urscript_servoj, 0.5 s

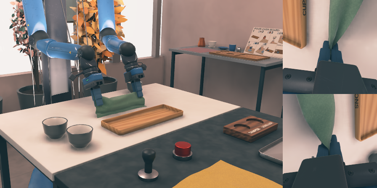R joints -14 3 88 -6 -67 -75, 534 -125 897, 42 0 -91, 91 0 42, 7. L joints -18 4 86 -8 -67 -71, 535 102 897, 41 0 -91, -91 0 -41, 6. Torso joints 830. Base. Camera 1643 -837 1316, -73 63 -27, 65 76 2
servoj([-0.2452, 0.0472, 1.5343, -0.1072, -1.1651, -1.3089]) # right
rq_move(237) # right
servoj([-0.3070, 0.0693, 1.5086, -0.1400, -1.1732, -1.2307]) # left
rq_move(238) # left
set_torso([0.830])
set_base([0.000, 0.000, 0.0000])

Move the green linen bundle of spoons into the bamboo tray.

servoj([-0.2270, 0.0927, 1.3883, -0.1770, -0.7923, -1.2911]) # right
rq_move(240) # right
servoj([-0.3086, 0.1027, 1.3771, -0.2895, -0.8295, -1.1099]) # left
rq_move(236) # left
